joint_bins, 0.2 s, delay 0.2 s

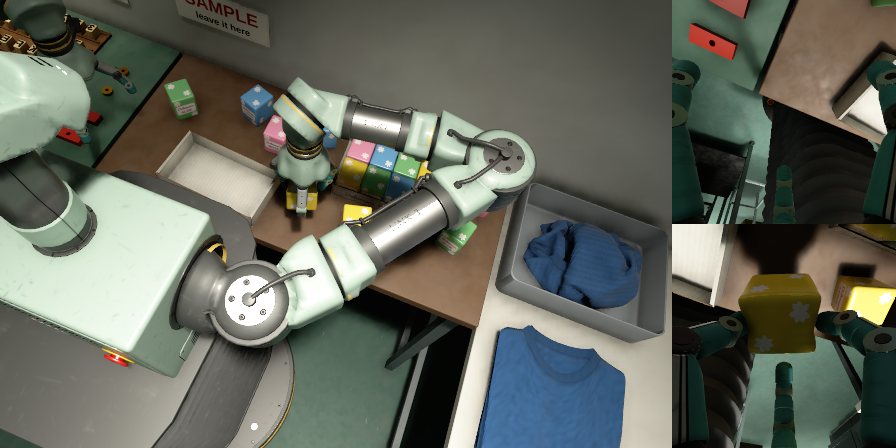R joints 100 43 -94 140 -116 105 -16, 327 -165 154, 0 -1 -100, -18 -98 1, 59, tips 0 -38 147, 33 20 147, -31 18 146. L joints 106 68 -99 136 -117 109 -2, 336 298 164, 0 0 -100, 83 -56 0, 142, tips 0 82 146, 71 -41 147, -71 -41 146. Torso joints 392. Base. Camera -80 -315 907, 44 8 -90, 36 -93 9

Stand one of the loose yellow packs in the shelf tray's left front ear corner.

129 97 127 109 131 122 101 101 128 128 128 128 128 128 128 128 128 128 128 128 128 128 128 128 255 128 128 128 128 128 128 128 128 128 128 128 128 128
